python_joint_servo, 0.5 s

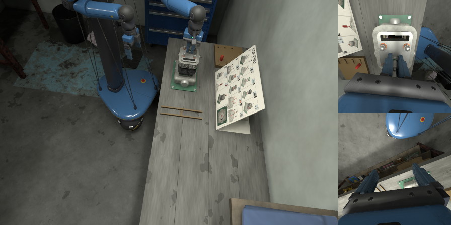R joints 3 -40 143 0 -98 -3, 218 -222 192, 10 0 -99, 0 100 0, 94. L joints -37 30 77 0 -106 132, 502 -99 213, 0 0 -100, -100 -10 0, 16. Torso joints 835. Base. Camera 663 -1009 1046, -12 50 -86, 93 37 8
right.servo_j([0.055, -0.692, 2.499, 0.006, -1.704, -0.053])
right.gripper.move(0.094)
left.servo_j([-0.640, 0.515, 1.344, 0.000, -1.857, 2.306])
left.gripper.move(0.016)
torso.move(0.835)
base.move(0.000, 0.000, 0.000)

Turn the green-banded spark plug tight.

right.servo_j([0.056, -0.692, 2.499, 0.007, -1.704, -0.054])
left.servo_j([-0.639, 0.515, 1.343, 0.001, -1.855, 1.877])
left.gripper.move(0.010)
